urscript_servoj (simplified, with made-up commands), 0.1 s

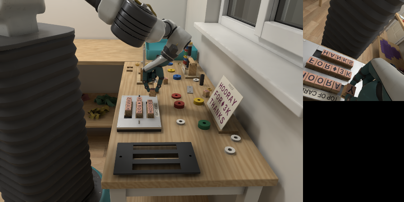R joints -15 63 103 93 -94 -96, 229 -425 83, -13 -9 -99, -33 94 -5, 9, tips 15 30 124, 16 62 125, 6 46 62, -10 43 56, -22 41 51. Torso joints 417. Base. Camera -529 -810 473, 79 40 -46, 47 -88 2
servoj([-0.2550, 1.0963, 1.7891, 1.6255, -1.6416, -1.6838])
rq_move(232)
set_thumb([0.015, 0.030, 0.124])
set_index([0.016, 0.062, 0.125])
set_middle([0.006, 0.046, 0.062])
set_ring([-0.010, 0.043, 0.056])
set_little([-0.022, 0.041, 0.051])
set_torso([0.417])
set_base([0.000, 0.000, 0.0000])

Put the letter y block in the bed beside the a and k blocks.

servoj([-0.2637, 1.0174, 1.8992, 1.4496, -1.7312, -1.7270])
rq_move(255)
set_thumb([0.017, 0.044, 0.120])
set_index([0.017, 0.049, 0.121])
set_ring([-0.010, 0.044, 0.055])
set_little([-0.021, 0.041, 0.051])
set_base([0.000, 0.000, -0.0002])
